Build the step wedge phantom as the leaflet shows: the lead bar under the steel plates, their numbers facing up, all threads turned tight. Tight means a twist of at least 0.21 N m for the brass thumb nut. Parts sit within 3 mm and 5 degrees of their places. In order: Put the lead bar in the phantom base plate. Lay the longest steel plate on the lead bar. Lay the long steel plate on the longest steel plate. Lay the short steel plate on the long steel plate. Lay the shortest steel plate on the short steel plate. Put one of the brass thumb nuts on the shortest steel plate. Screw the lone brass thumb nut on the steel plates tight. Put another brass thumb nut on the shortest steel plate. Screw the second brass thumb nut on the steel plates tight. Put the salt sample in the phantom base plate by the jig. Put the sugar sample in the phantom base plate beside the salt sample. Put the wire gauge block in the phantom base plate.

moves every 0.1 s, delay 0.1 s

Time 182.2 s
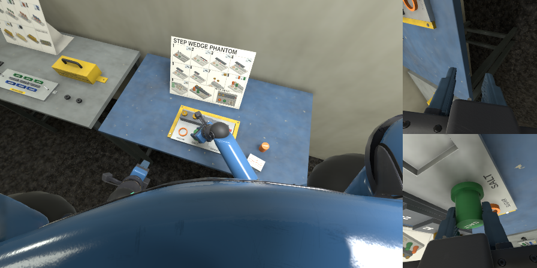C566 R493695338458583535436500423036e557651248 L440677290492579560449549429040e455624175 E493566

hold
hold
R500500500500500500511
hold
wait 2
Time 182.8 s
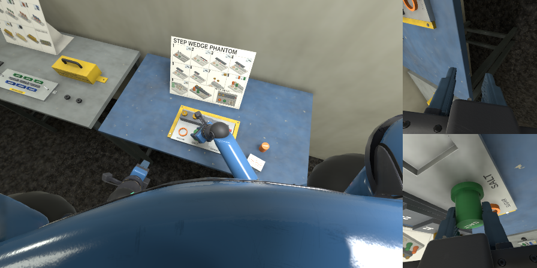C566 R493695338458584535436500423036e557651248 L440677290492579560449549429040e455624175 E493566

hold
hold
R500498500
R500493500
R502485499501499499508
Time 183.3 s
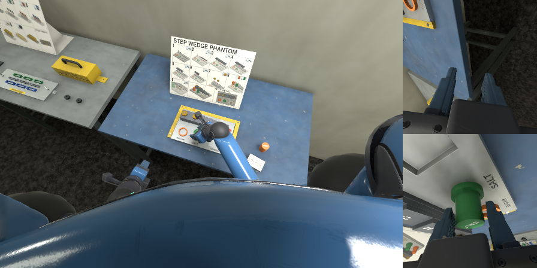C566 R493695338458584535436500423047e557651248 L440677290492579560449549429040e455624175 E493566

R506474497502498497500
R513472493503497494500
R522480488505494491500
R529491485506491488500
